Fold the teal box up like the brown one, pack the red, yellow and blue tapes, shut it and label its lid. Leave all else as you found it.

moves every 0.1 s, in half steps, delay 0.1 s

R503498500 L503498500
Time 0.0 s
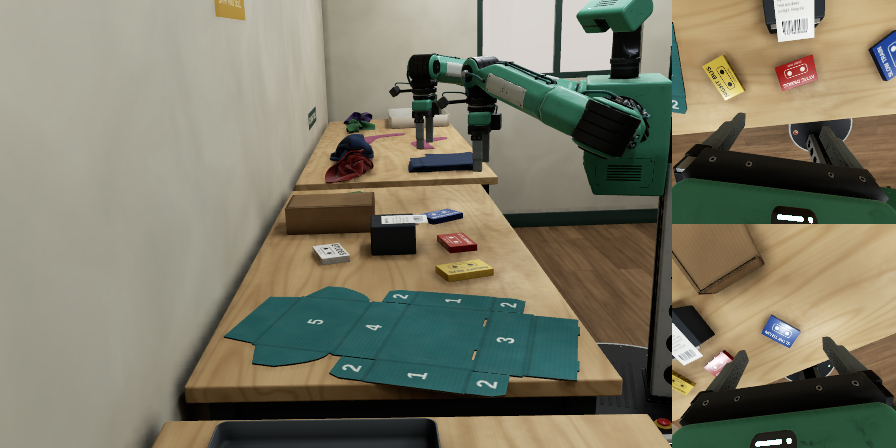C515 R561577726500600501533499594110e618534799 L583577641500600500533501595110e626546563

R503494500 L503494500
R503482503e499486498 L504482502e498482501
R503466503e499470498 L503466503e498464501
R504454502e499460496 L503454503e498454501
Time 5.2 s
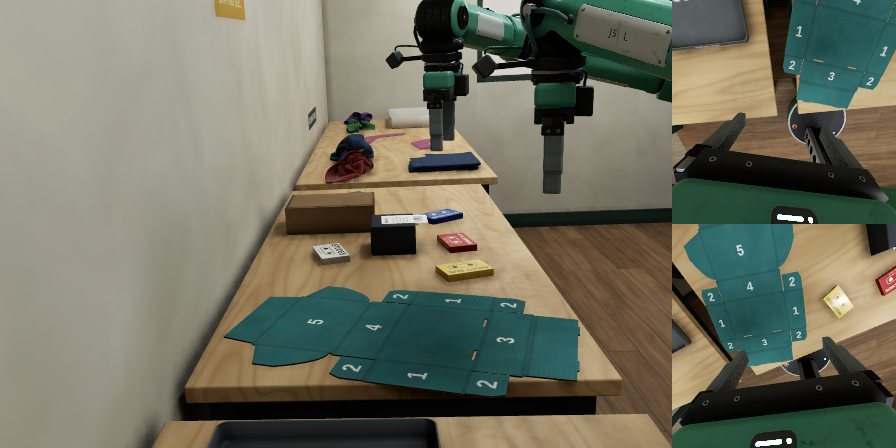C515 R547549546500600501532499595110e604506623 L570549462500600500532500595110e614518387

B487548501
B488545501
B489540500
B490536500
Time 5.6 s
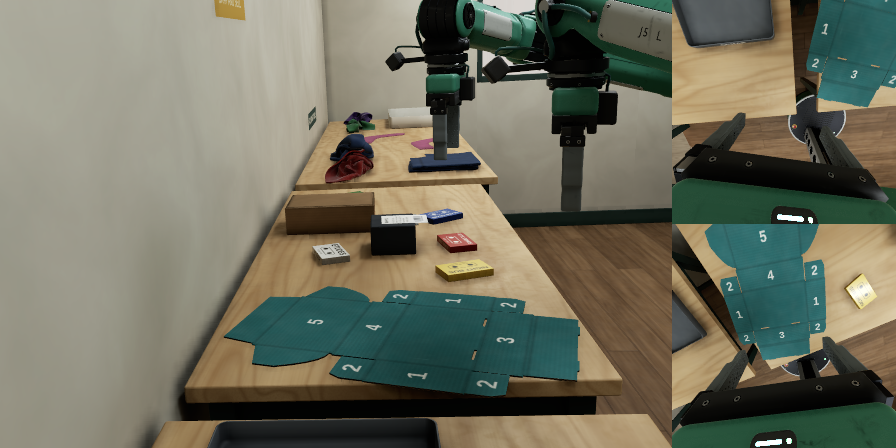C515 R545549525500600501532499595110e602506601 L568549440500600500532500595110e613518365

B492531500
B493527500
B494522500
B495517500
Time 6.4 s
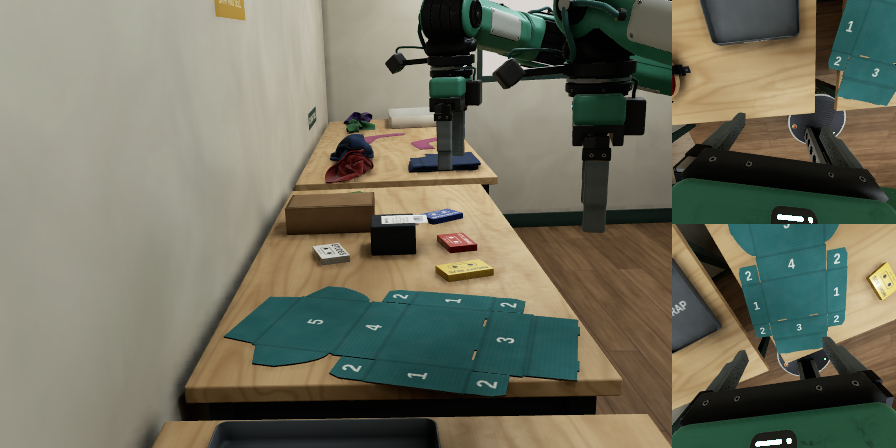C515 R544549507500600501532499595110e601506581 L567549422500600500531500595110e612518345

R513522536500500500486 L482522526500500500486e479486513
R522546568500500500472 L462546548500500500472e454472529
R524558587 L453556561e443468535
R526556586500502500485 L451554560500502500485e441468542
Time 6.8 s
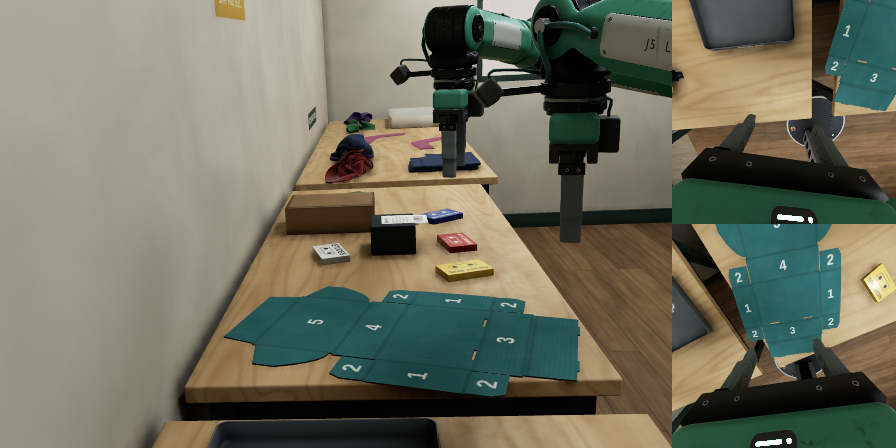C515 R546554514500600501532499595082e603509588 L563554427500600499531500595082e607515348

R528556582500502500500 L453554556501502502500e441474545
R528554579500500500486 L453556556501500502486e438488545
R526554580500500500500 L454556557501500502500
R526554583500502500487 L454556560501502502487
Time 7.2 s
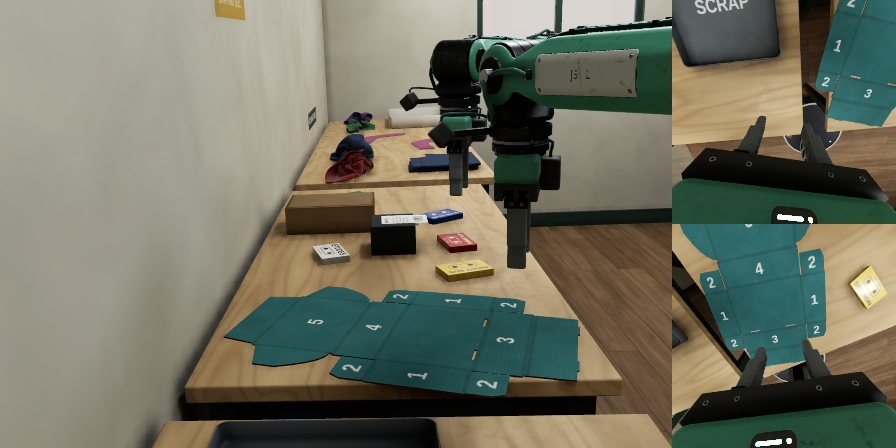C515 R552568534500600501533499595053e609516605 L551568441501600499532501595053e594510357

R525556584 L451554560
R526554583500500500486e546528560 L451554560501500502486
R526554583e548524556 L451554557
R526554583500500500486 L453554556501502502486e442500571
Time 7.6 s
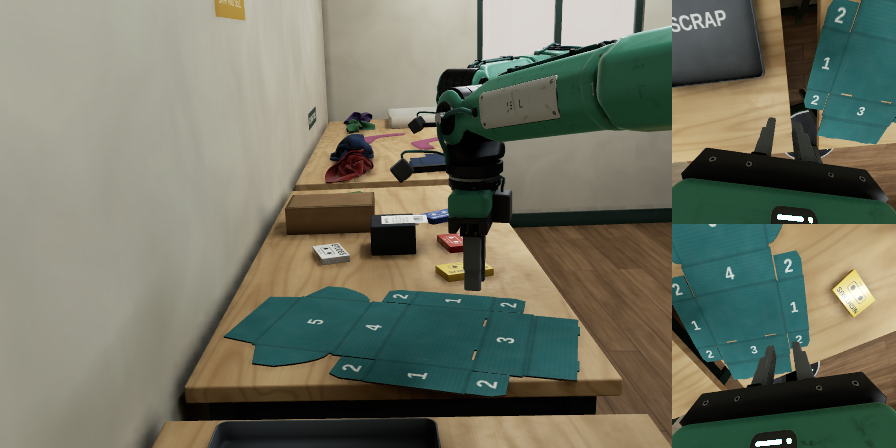C515 R557581552500600500533500594025e619523619 L540581454500600499533500594026e581508370

R525556581 L453554559e443502572
R522558578500502500489 L453558559501500502489e446512575
R514564569 L455564552e452524570
R504566554 L458568546e456532566
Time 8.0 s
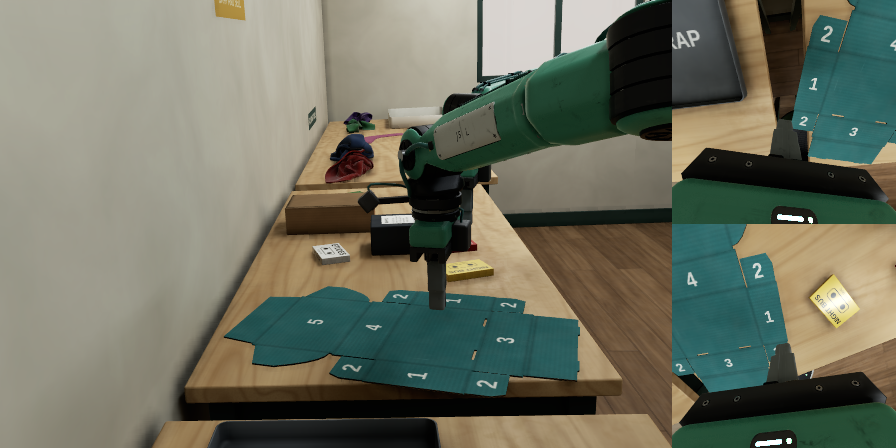C515 R561593569500600500534500594000e630528630 L529593466500600500534500594000e570509384

R491574536 L462576538e461536562
R481576521 L468576530e467538557
R485550507 L480548517
R496516501 L495516507
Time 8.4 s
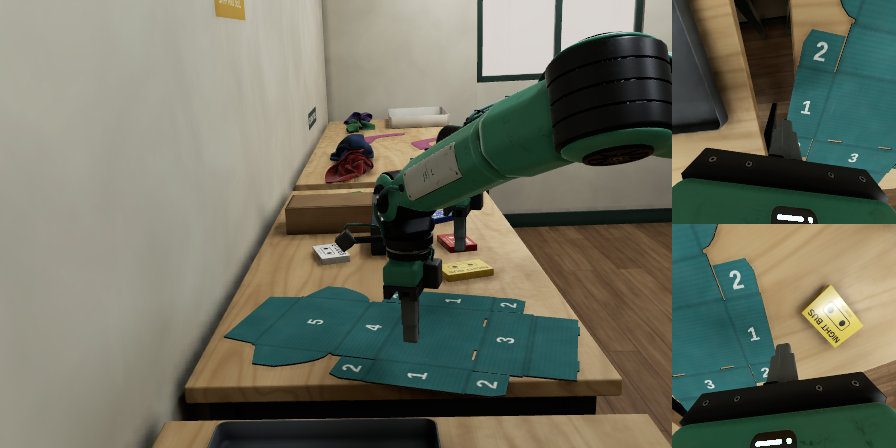C515 R559608576500600500534500594000e632536632 L522608473500600500534500594000e562516397

L503496500
hold
hold
hold
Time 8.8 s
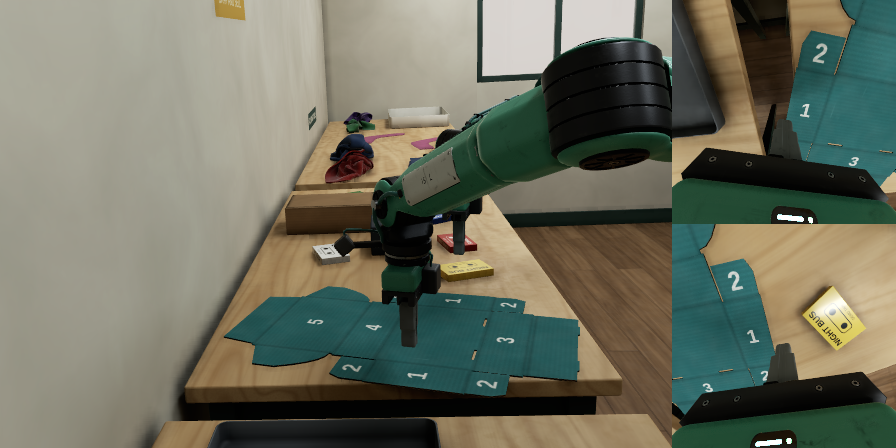C515 R559610576500600500534500594000e632537632 L521610474500600500534500594000e561517398

R495534494 L499536496
R492568488500498500500 L498572488
R494580487 L497584487499498498500e487546519
R494568490 L498572491e488538520
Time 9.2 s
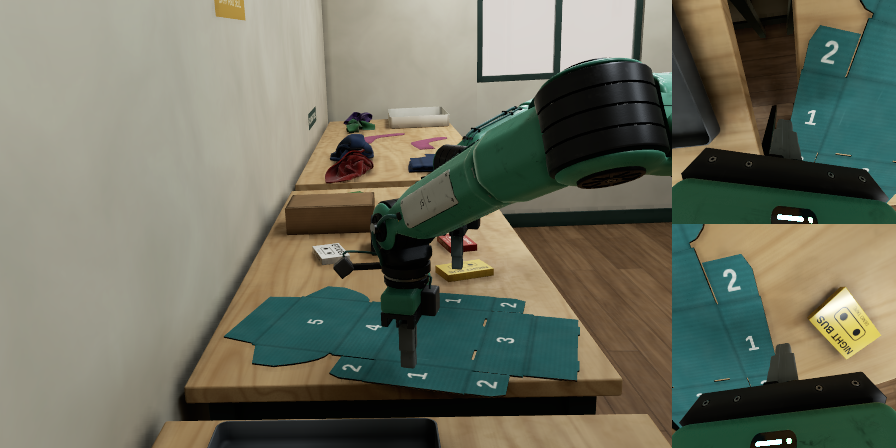C515 R557619575500600500533500594000e630541630 L521620472500600500533500594000e561522399

R498548494 L500552494e493526514
R502534499500500500500 L503534497
R502526499 L503524500
R502522499 L503522500
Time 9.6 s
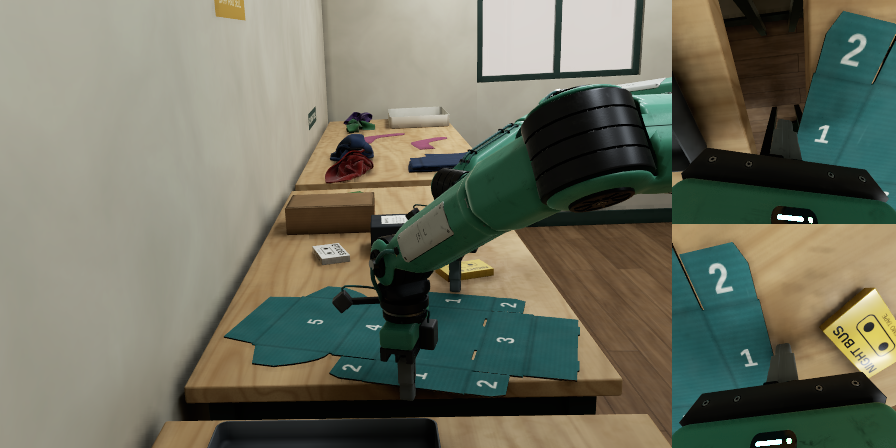C515 R556630574500600500533500594000e628547628 L520631471500600500533500594000e559527401

R503520500 L500514500
hold
R503520500
hold
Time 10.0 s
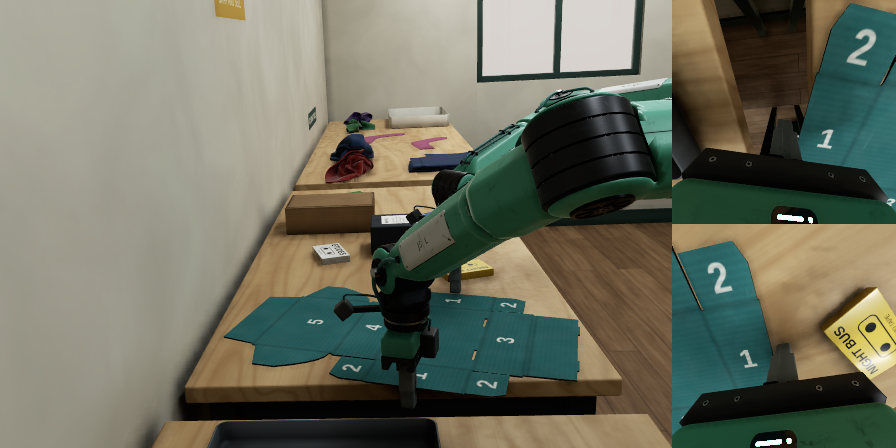C515 R556630574500600500533500594000e628548627 L520633471500600500533500594000e559529402

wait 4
L500498500
hold
hold
hold
R500516494 L504496507
R498512491 L506492516
R497506487 L507490520
R499502483 L509490516
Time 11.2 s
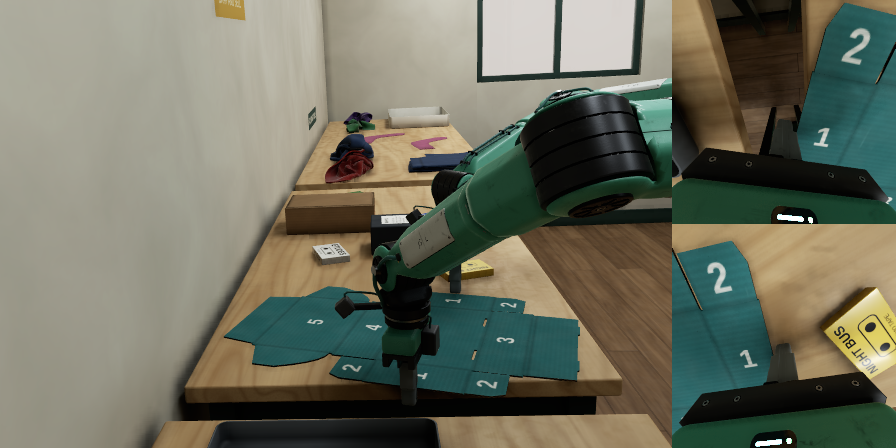C515 R556630574500600501533499594000e627548627 L521633473500600500533500594000e558529403

R512502480 L520494504
R527502479 L530496492503498500500
R527504482 L527490495509500498500e511518467
L514484501516500494500
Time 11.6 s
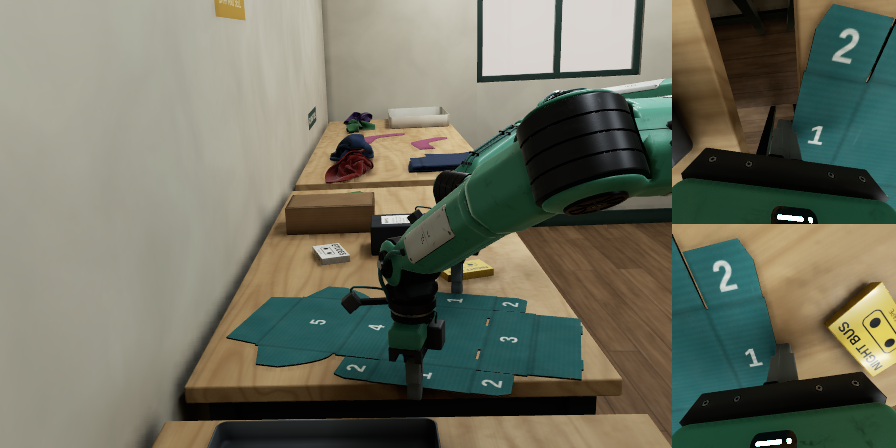C515 R557630571500600501533499594000e628548627 L524632474500600500532500595000e559528402

R508506491 L505480506526500491500
L503476510533500490500
L505470512536500487500
L507464518536500487500
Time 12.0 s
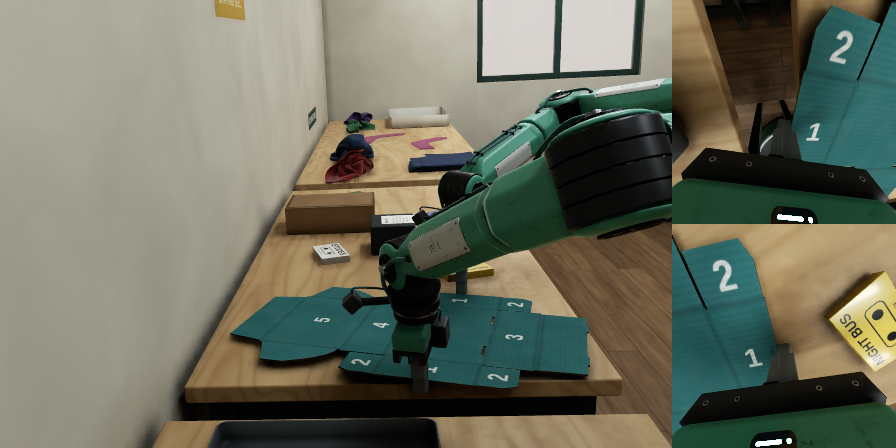C515 R559630571500600501533499594000e628548628 L525628474506598516532483593000e563532392

L512458529535500489500
L517454541533500490500
L520460557523500493500e497504505
L523470561
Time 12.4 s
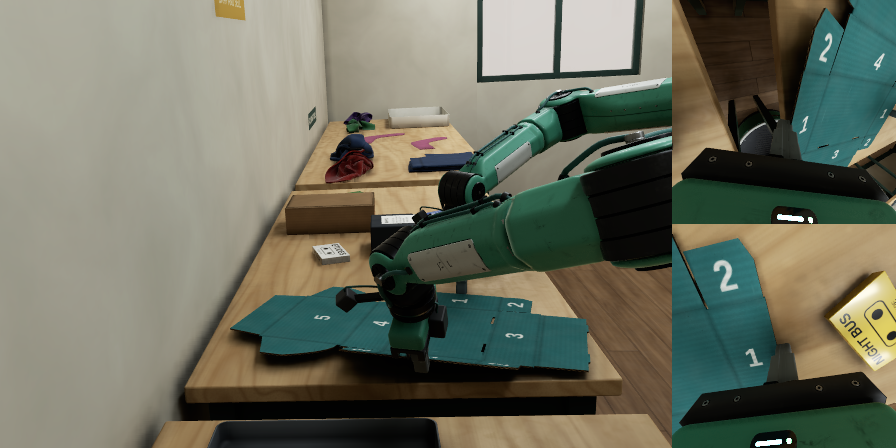C515 R559630571500600501534499594000e628548628 L527620478514591540529458586000e567536384

L522478557491500502500
L520490548480500507500
L520500551474500509500
L521510553474500509500
